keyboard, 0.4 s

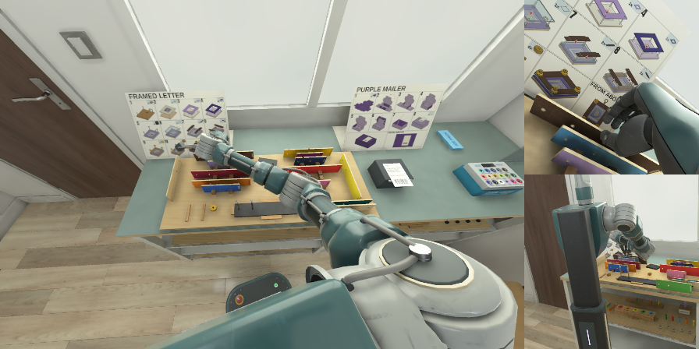R -202 587 529, -4 98 21, -5 -21 98, 9, tips 15 35 124, 21 59 125, 4 58 125, -12 59 122, -28 62 109. Base. Head -18 56. Camera 1465, 0 83 56, 100 0 0

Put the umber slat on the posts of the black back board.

> d1 f3 w2
